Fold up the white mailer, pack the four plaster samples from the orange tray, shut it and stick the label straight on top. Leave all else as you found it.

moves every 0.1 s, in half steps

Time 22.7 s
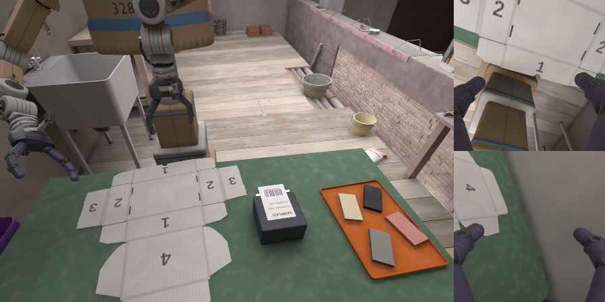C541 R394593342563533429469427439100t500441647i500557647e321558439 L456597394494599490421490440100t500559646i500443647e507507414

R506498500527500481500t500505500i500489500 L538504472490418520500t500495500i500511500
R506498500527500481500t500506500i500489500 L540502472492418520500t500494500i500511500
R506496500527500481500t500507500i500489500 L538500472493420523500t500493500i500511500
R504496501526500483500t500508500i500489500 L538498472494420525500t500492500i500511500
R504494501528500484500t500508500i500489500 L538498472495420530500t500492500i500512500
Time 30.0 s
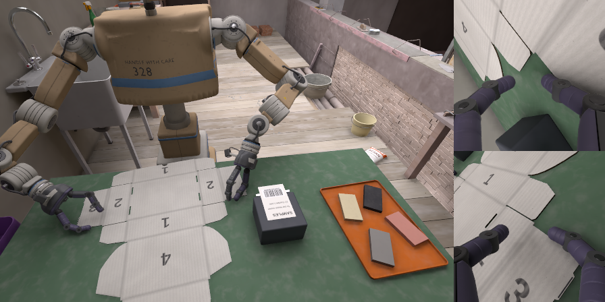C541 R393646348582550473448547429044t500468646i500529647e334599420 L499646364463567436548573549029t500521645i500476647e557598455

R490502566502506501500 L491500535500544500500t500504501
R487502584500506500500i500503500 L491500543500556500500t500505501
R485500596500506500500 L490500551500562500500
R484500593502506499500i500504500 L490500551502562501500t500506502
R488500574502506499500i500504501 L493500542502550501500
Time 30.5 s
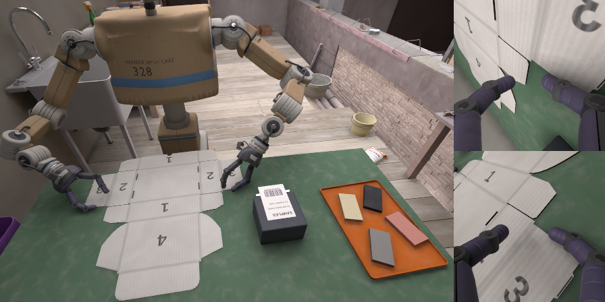C541 R389646368580551468443546432045t500468646i500530646e324612443 L496646375438567459565573522029t500522645i500476647e560593454

R492502554502504499500 L495500530502536501500t500507502
R496502532 L496500520502522501500
R499502516 Lt500507501
Lt500508501
hold
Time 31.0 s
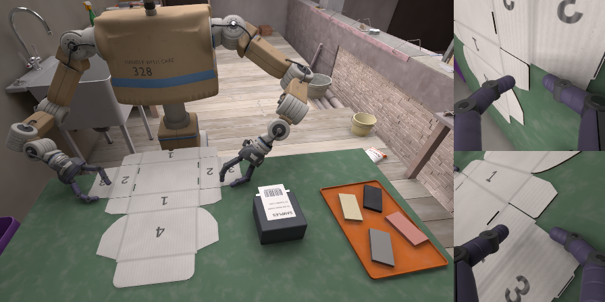C541 R388646374579551466442546433046t500468646i500531647e321614450 L495645379432567471567573511030t500523645i500476647e559591451

R501502504 L496498507500502500500
R500492494502498501500 L476482524498506499500t500508502
R501484484502496499500 L450466545498510499500
R503484476500494494500i500501500 L428470564496514501500
R508490475497492491500i500499500 L418484575493514502500t500497500
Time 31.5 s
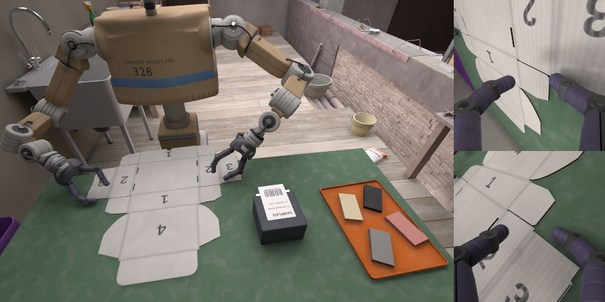C541 R388644371581550469445548432047t500468646i500532647e322612445 L487641387430567474568573505038t500531647i500476647e560591454

R509494478495492488500 L414496582493516504500t500495499
R509494478495492488500i500498500e507484464 L414496582494516505500t500495499
R510494476495492488500e506478460 L412496584495516503500t500497499
R506494475495492488500e508478459 L412496584495516503500
R508496475497494489500e515480457 L414496582493516502500t500499500
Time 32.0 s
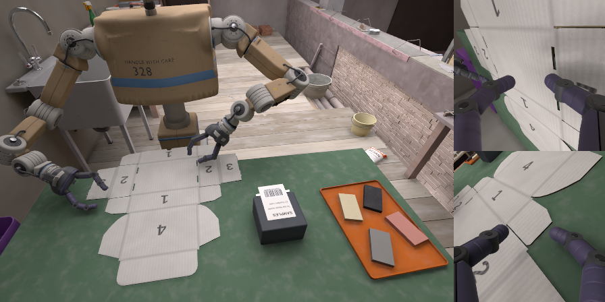C541 R391643365588539474456550426046t500468646i500531647e324608436 L464640409426564480566574492033t500525646i500476647e557598457

R509496478497494489500 L418500582493516502500
R511494478496492486500 L428516572495514503500
R509496478495492488500 L440534559497512503500
R508496480497494491500 L467534534
R509494486498496493500e521468458 L490526514
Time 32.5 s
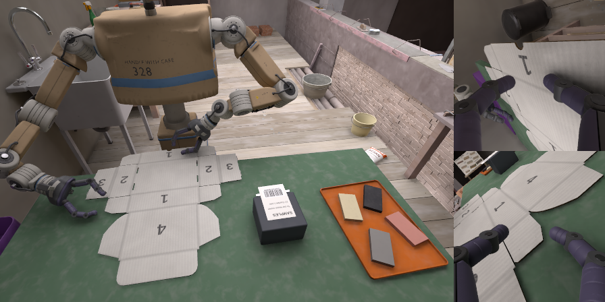C541 R393643358594528479466552422045t500468646i500531647e330601423 L447646425423562486564575482031t500524646i500476647e549608459

R523494494499494498500e520476469 L501520504
R539496502500490500500e522484475 L501514502
R560498508500486500500e533488473
R574498510500484500500e548486465 L501502502
R581496510500484500500 Lt500502501
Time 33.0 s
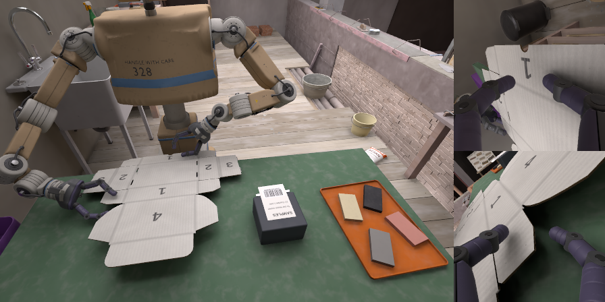C541 R405643358596526488475553419045t500468646i500531647e338597416 L446649425423562486564575481030t500523646i500476647e549610460

R579496509500484500500 L502498501
R569496508500484500500 L500490500t500503501
R550496507499488502500 L499478498498498499500t500503500
R527496506499494502500 L487464479489490501500t500503500
R511498505 L476456457483480501500t500503500
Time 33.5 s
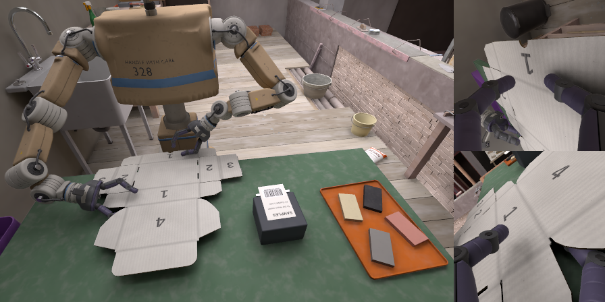C541 R420643360596527499485553416046t500468646i500531647e351592409 L446645423423562482564574481033t500526646i500476647e549609459

L461466438475470501500t500499500
L453482423468462501500e440552517
L452492418466460502500e424566544
Ri500500499 L454498417466458502500e405574565
L462518428471462499500
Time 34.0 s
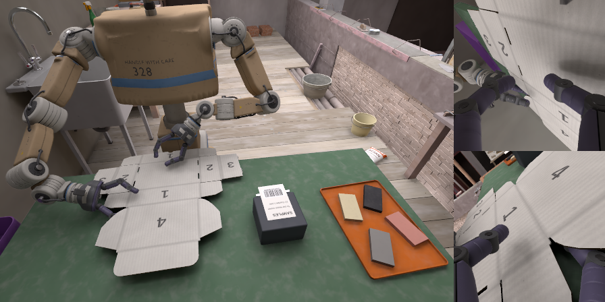C541 R420643360596527499485553416046t500468646i500531647e351592409 L434640402434551445568571483032t500525646i500476647e532622465

R501494504 L471536443477468499500
R503486505 L487536469485480500500
R506478508i500499500 L499530489
R505466518500498500500i500497500e468514515 L502522501t500506502
R502454528501496498500i500495500e447526530 Lt500509503
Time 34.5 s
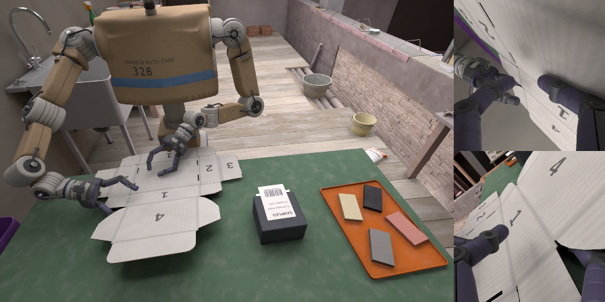C541 R420640361596527499485553417051t500468646i500536647e348594410 L431645394443544431571569486024t500517644i500476647e520628472

R498448539i500492500e439536542 L499518502500500500500t500511503
R497450549i500490499 Lt500513503
R497458558498496499500i500488499 Lt500514503
R497466566i500486498 Lt500516503
R498478568i500485498 Lt500516503
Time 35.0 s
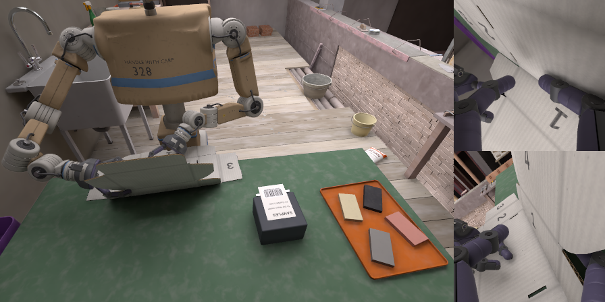C541 R419630372596527501486553416051t500468646i500537647e334603423 L431646394443545431572568485026t500519644i500476647e519629472

R498488568499496498500i500485498 Lt500517504
R498498568492496493500i500486498 Lt500517504
R497506566483498488500i500487498 Lt500518504
R496514560477500487500 Lt500519504
R497518549472500487500 Lt500520504
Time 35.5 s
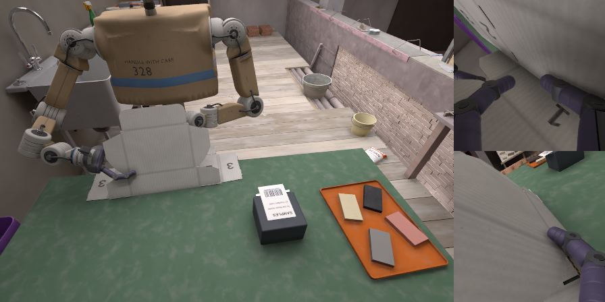C541 R417630388598522499489544411042t500468646i500528646e327612439 L430646394443544431571568485027t500520645i500476647e520629472

R497518537474500490500 Lt500521503
R498516527477500493500i500495499 Lt500521503
R502510515486498498500i500496499 Lt500522503
Ri500497499 Lt500523504
Ri500498499
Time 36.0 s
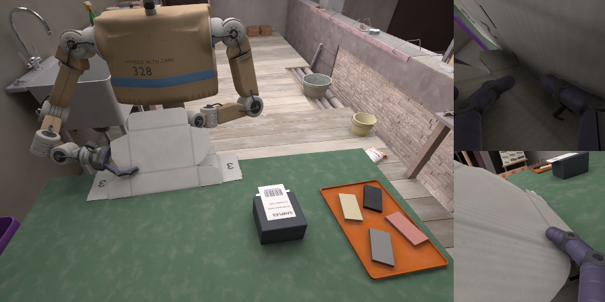C541 R417633393599517496491529405041t500468646i500526646e325614446 L430645394443544431571569485028t500521645i500476647e519629472

Ri500498499 Lt500524504
R501498496499498502500i500499499 Lt500524503
R498490453495488509500i500499500 Lt500525503
R490482409487478515500i500501500
R465488395473476513500i500503501
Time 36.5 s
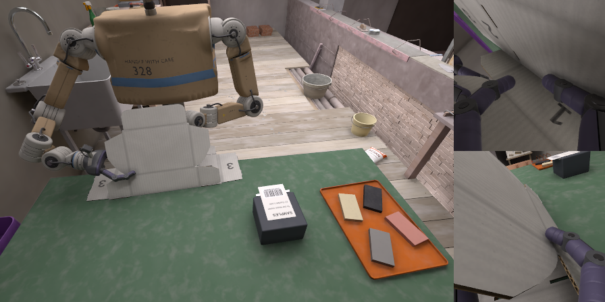C541 R416632384598521503498524403041t500468646i500526646e328608432 L430645394443544430571569485030t500522645i500476647e519629472

R443500407458480508500i500503501e519396391
R433504425436480505500i500502500e513400416
R438500435415476503500i500502500e520410435 Lt500525503
R452496445403472504500e521426452
R463492457401470503500e513446471
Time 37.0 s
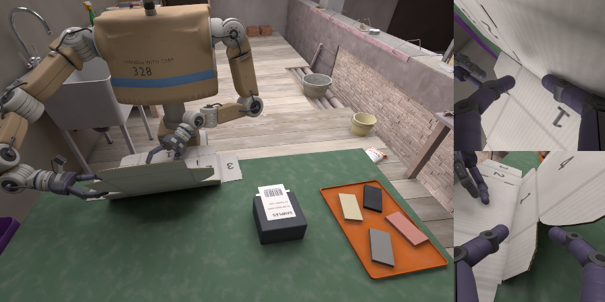C541 R401632365595529508519464409045t500468646i500530646e333584411 L430645394443544431571569485029t500522645i500476647e519629472

R473496473403468504500e503464484
R480502483405466502500e496476493 Lt500525503
R485508493406462500500e490484499
R491514503408462501500e484490504
R496518511408460501500
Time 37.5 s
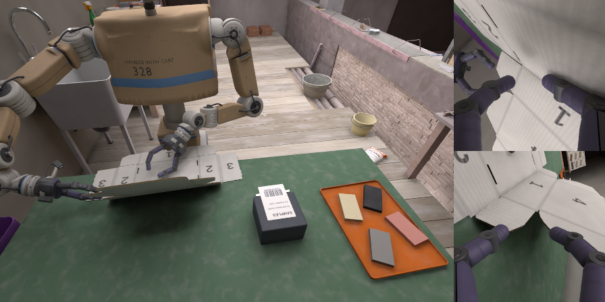C541 R395634361592537509539411477045t500468646i500530646e332578410 L430645394443544431571569485030t500522645i500476647e519629472

R503520518410460502500
R530524532418462502500
R554520548435470501500
R544506553470490503500
R520490552502510507500
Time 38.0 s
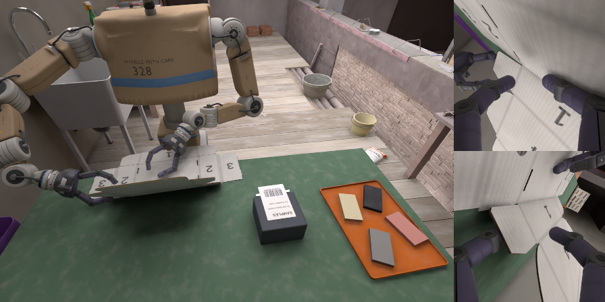C541 R402639369589545509537417543045t500468646i500530646e324577414 L430645394443544431571569485030t500523645i500476647e519629472

R511480552523522507500t500501500
R522478553529526507500
R539480552523524507500
R552484547515520507500
R563490534505516504500
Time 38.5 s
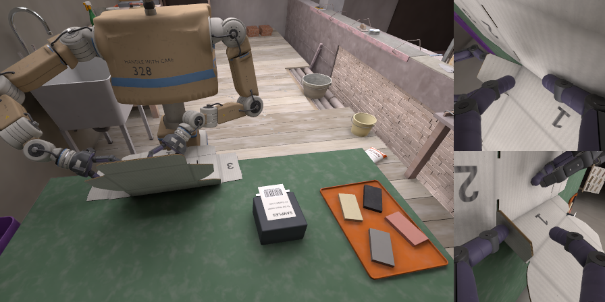C541 R409635381587550499549415518045t500468646i500530646e314578422 L430645394443544431571569485030t500523645i500476647e519628472

R571496520499514502500
R571502501498514501500t500502500
R567504485498514499500
R554508475498512499500
R540510471498510501500e534510479
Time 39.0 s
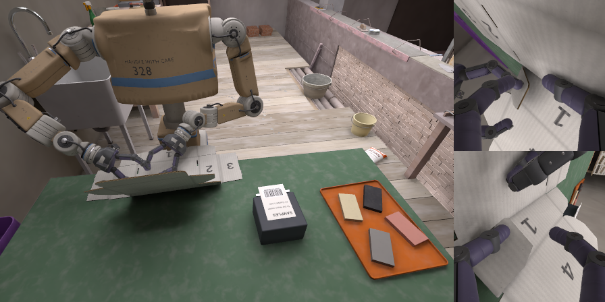C541 R426636380586551489552415513044t500470646i500530646e322584418 L430645394443544431571569485030t500523645i500476647e519628472

R524508476e524504484
R514504483498504499500e514502490
R507500492t500499500e506502495
Re502500499
hold
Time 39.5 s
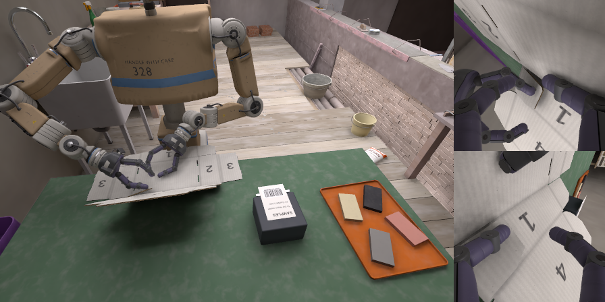C541 R429638376585550485552416512044t500470646i500530646e325584416 L430645394443544431571569485030t500523645i500476647e519629472

hold
hold
hold
R500500500
R501500498t500499500
hold
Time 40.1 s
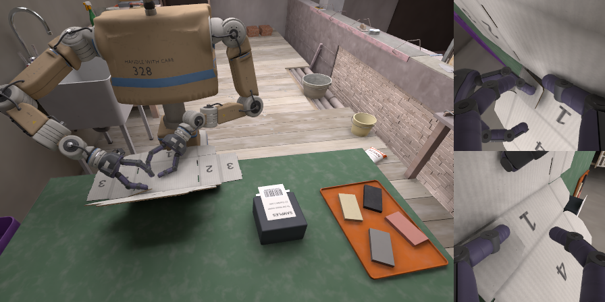C541 R429638376585550485552416512044t500470646i500530646e325584416 L430645394443544431571569485030t500523645i500476647e519629472

hold
R502498501t500498501
hold
R486492512502496501500
R448478540502488501500
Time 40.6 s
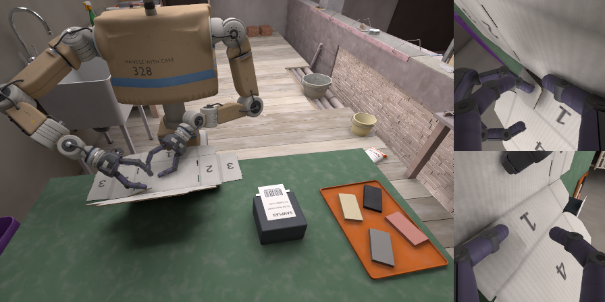C541 R427637378585551487552416512046t500468647i500530646e324584416 L430645394443543431571569485030t500523645i500476647e519629472

R414468563504482499500
R400472574507482496500t500500499
R410484583512488493500t500501499 L506514500
R445502604520498489500 L506500500
R478512621522506484500 L505492497508504500500
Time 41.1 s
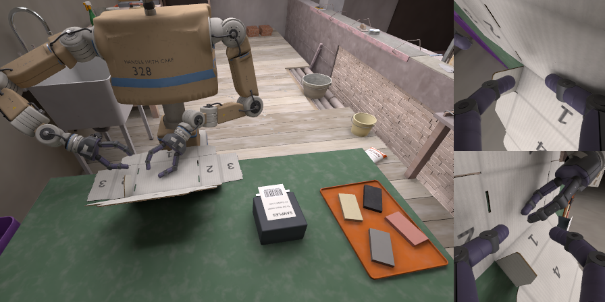C541 R406634400589546499546412507045t500469646i500530646e306577432 L430644394443544431571569485036t500529646i500476647e519629472

R499516619516512482500 L507492496523514501500e540470424
R507516607510512480500 L512498493537522501500t500515502e556442379
R514520611505514476500 L520504489549528498500t500510502e546416355
R517522622500518473500 L524508489557532497500t500507501e525402357
R525542602497518474500 L526508489562536496500t500506501e502404377
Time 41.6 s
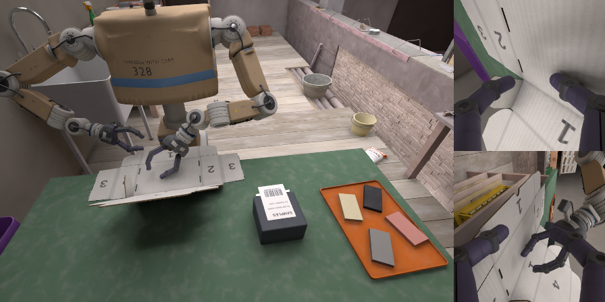C541 R409639429595528489528404496045t500469646i500530646e299583449 L432643392431563465568573496038t500531647i500476647e529613444

R535570555498514479500 L526508491564536497500t500506501
R548566500498508487500e551582484 L523512494551528497500t500506501
R554530454 L515522500t500506501
R544492451499500502500 L509526505509504499500t500506501
R524466478500500506500
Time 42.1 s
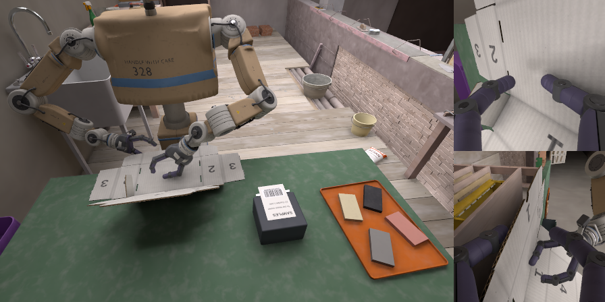C541 R420647426597520484520402497045t500469646i500530646e308598446 L435646391428569494569572506027t500520645i500476647e525602431

R508452494501498509500
R504442493502496513500 Lt500514503
R508440481504494516500t500503500 Lt500515503
R511442470501494517500t500506499
R514446454501494517500t500507499 Lt500518504
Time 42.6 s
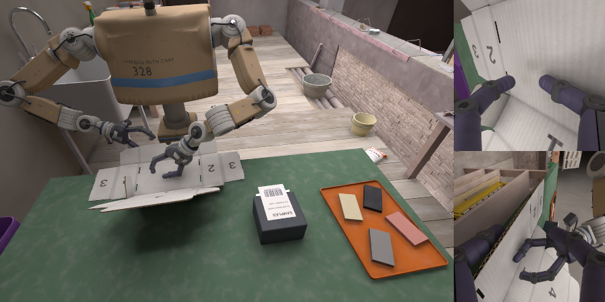C541 R422635422594533489533406495050t500464646i500530646e305590441 L435645390429570494569572506026t500519644i500476647e525601430

R515456444500494519500t500508499
R519470437501500523500t500509499 Lt500519505
R524484436503508532500t500509499e539470426 L501512509t500519505
R523496438504514535500t500509499e551470422 Lt500520504
R521506444504516535500t500509499
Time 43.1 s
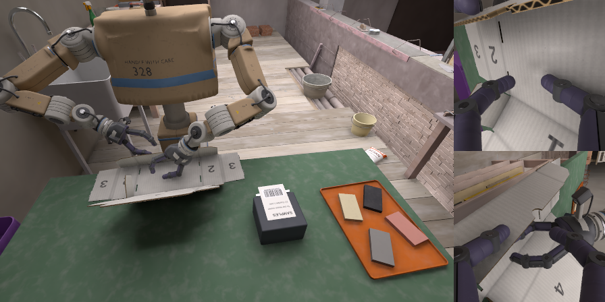C541 R426632407582556487555417489043t500471646i500530646e313582426 L435645390428570494569572506028t500521645i500476647e524602430

R516514455503516530500t500506499 Lt500519504
R512514466503512524500 Lt500520504
R506510479502508515500t500500501
R504504489500504508500t500498500
Rt500496501 Lt500521504
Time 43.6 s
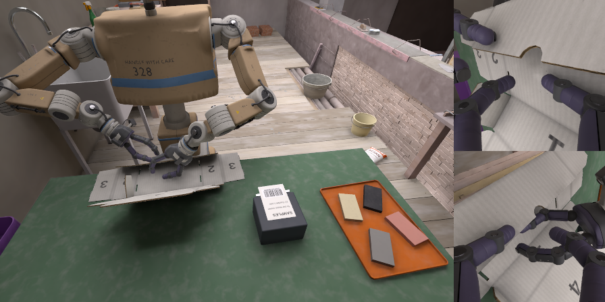C541 R428634401572567483565426483039t500475645i500530646e322579416 L435645390428569494569572506029t500522645i500476647e524602430

Rt500495501
Rt500494501 Lt500521503
R485494516496492484500t500493501
R461486547493482462500t500492501
R428492564490480451500t500493501
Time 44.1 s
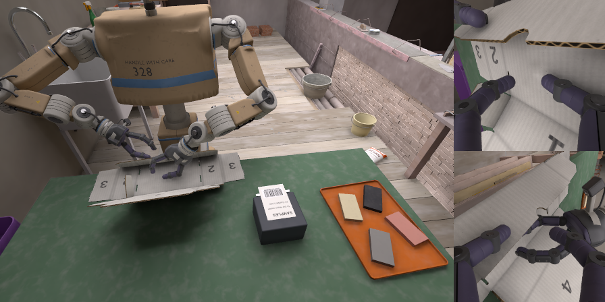C541 R423632407583555487554416490045t500469646i500531646e314581423 L435645390428569494569572506029t500522645i500476647e524602430

R402510562489486453500t500495501 Lt500522503
R388530537494488473500t500497501
R384540510497486497500t500499500
R415526482501486511500t500502499
R464498460501486511500t500503499
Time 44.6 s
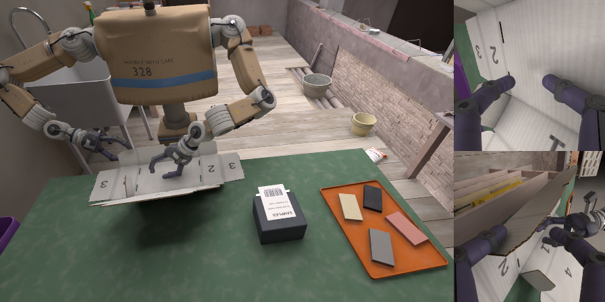C541 R399638411589545496545411498047t500467646i500531646e298577445 L435645390428569494569572506030t500523645i500476647e525602430

R507480450501486511500e522490450
R530474449501484511500t500502500
R547474456499484510500 Lt500521504
R561478466499484510500
R568486483500482508500t500503500
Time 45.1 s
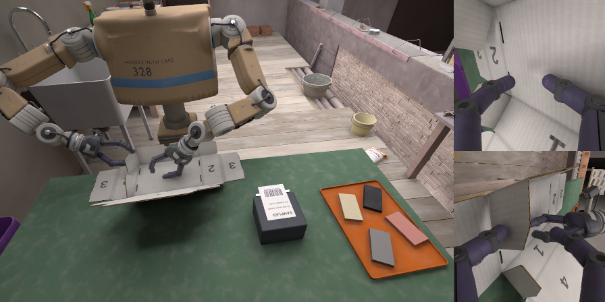C541 R409633400585552509552415505046t500468646i500531646e307576430 L435645390428570494569572506030t500523645i500476647e525602430

R573492499498480506500
R568500519499480504500
R561506533499478502500 Lt500522504
R546512541500480500500
R531514543500482500500
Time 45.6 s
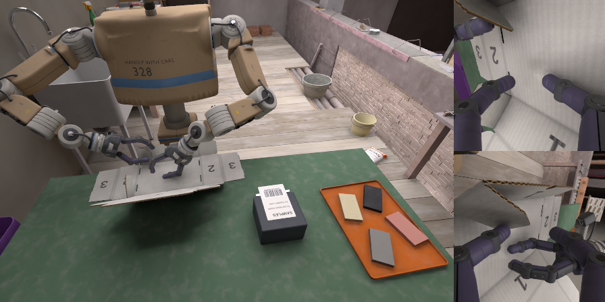C541 R424635406581554524552416514044t500470646i500531646e320579417 L435645390428569494569572506030t500523645i500476647e525602430

R518512537500488500500
R509506526
R488494492500506500500t500499500
R460478448500520500500
R436470424506530500500
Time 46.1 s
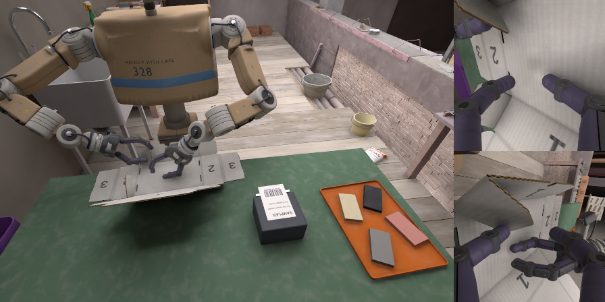C541 R420634403582554520553416511044t500470646i500531646e319579418 L435645390428569494569572506030t500523645i500476647e525602430

R422474420515534500500e457472531
R430488435539536502500
R449506455566538503500
R462520467586540505500 Lt500521503
R472524477592538505500
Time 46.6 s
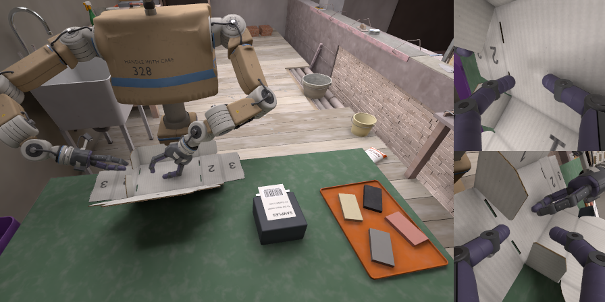C541 R405634389586548518550428451044t500469646i500531646e314577422 L435645390428569494569572506030t500523645i500476647e525601430

R477526480591536503500
R478526483591536503500
R476526482592536505500
R476526482592534505500
R483520488570526503500
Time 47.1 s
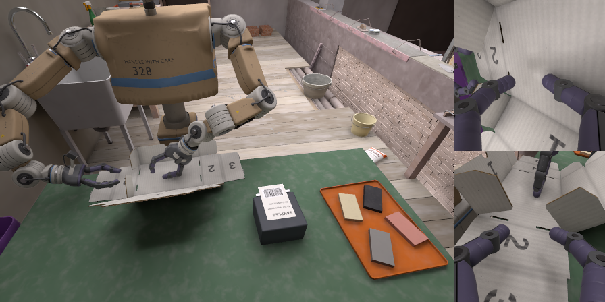C541 R399641384592533524527494404044t500469646i500531646e323585418 L435645390428570494569572506030t500523645i500476647e525601430

R495508496531514501500
R500500500506504502500
hold
hold
Rt500494501i500505501
Rt500475502i500525502
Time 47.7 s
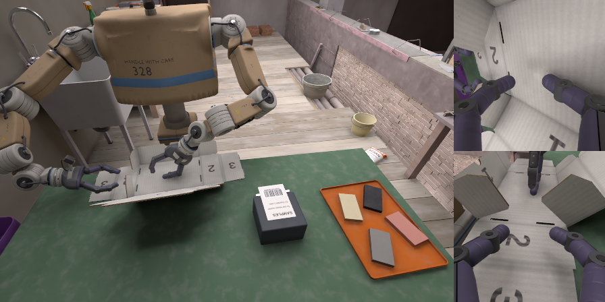C541 R398642383592531523524500403047t500468646i500531647e325586417 L435645390428570494569572506030t500523645i500476647e525601430

Rt500451494i500549495
Rt500442483i500561484
Rt500457481i500548480
Rt500477485
hold
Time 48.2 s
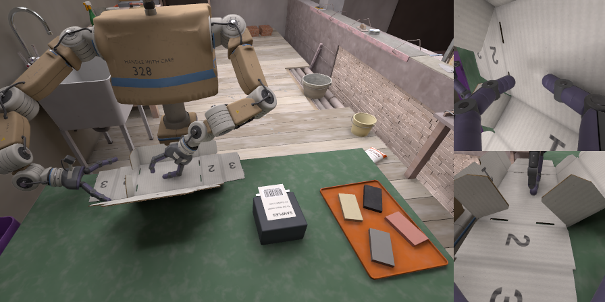C541 R398642383592532523524500403126t500402631i500599632e325586417 L435645390428570494569572506030t500523645i500476647e525601430

Rt500496495
hold
hold
R527510502500496500500
R565532501500492500500
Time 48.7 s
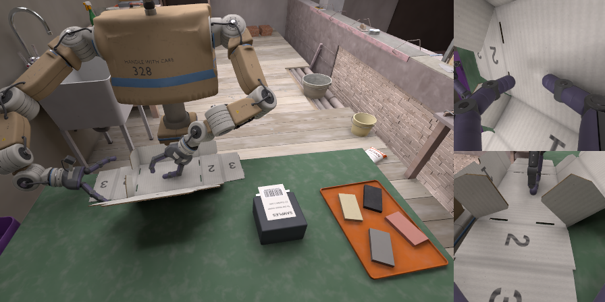C541 R400643383592531524525500403126t500398626i500602629e327587416 L435645390428570494569572506030t500523645i500476647e525601430

R587536504500492500500e570524471
R582524513500494500500
R555510532 Lt500522503
R523502555
R506498554499508502500
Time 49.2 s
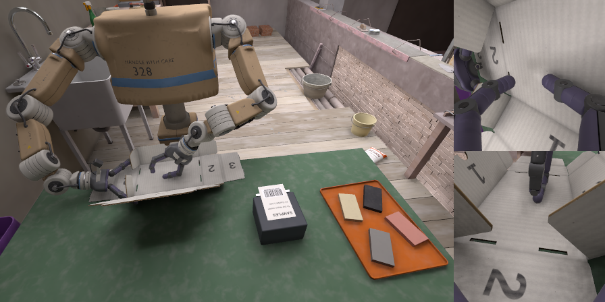C541 R416649389591531528529500404126t500398626i500605627e333593416 L435645390428569494569572506030t500523645i500476647e524601430

R512498535500520500500t500501501
R514492515502522501500t500512510
R510484503502516501500
R503480497t500513510
R500482494t500501500i500492506
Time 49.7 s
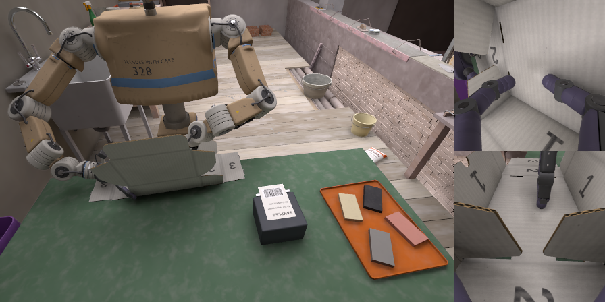C541 R417647392593532516516501401126t500408635i500604627e324598425 L435645391428570494569572506030t500523645i500476647e525601430

R499486491t500503501i500485511
R499488491t500507503i500478514
R495488494t500511505i500482511 Lt500521504
R496488499t500512506i500485508
R498490499t500516509i500482507
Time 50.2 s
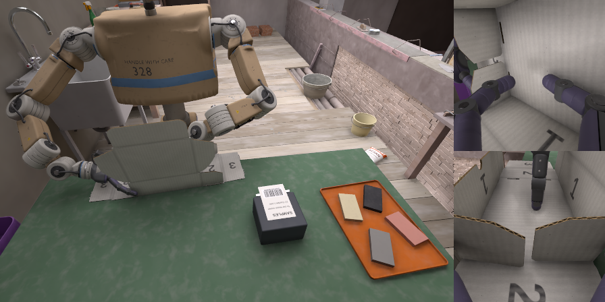C541 R416645390594532515515501401126t500415638i500587639e324597425 L435645390428570494569572506030t500523645i500476647e525601430

Rt500515508
Rt500516508i500485505
R502496501i500486505
R502498501t500516507
R502500499
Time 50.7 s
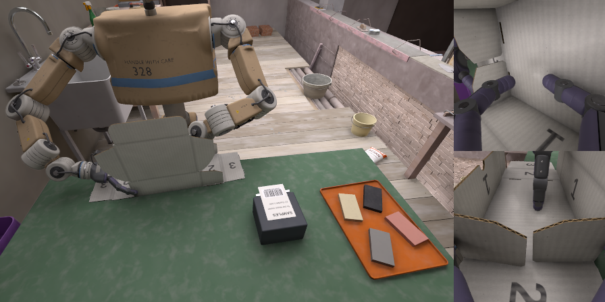C541 R416645391594531516517501401126t500417640i500585639e324596424 L435645390428570494569572506030t500523645i500476647e525601430

hold
hold
L510502507
Ri500487506 L523486507502498501500t500527503i500494500
L555468506498496508500t500527502i500493500
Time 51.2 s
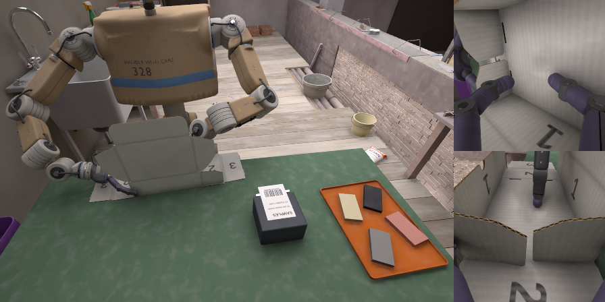C541 R416645390594531517517501401126t500417640i500585638e325597424 L438642391428569493569572506044t500534648i500473647e526601430

R500500500 L584454505491496516500t500522500
R499500502 L601448504487496521500t500512499
L602444502485498523500t500493499
L602446500487498521500t500483499
L601450498488498517500t500484499
